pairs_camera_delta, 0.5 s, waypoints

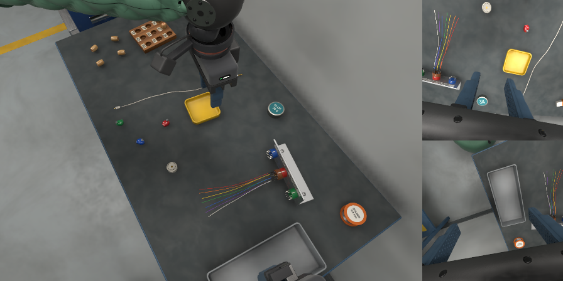R 92 214 297, 1 44 90, -41 -82 40, 110. L 0 -96 520, 0 43 90, -38 -83 40, 40. Camera 622, -1 -43 -90

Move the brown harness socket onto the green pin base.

R: position x=+0 y=+0 z=+0 rotation rx=+0.1 ry=+0.0 rz=+0.0 | L: position x=+141 y=+141 z=+41 rotation rx=-0.4 ry=+1.7 rz=+2.7
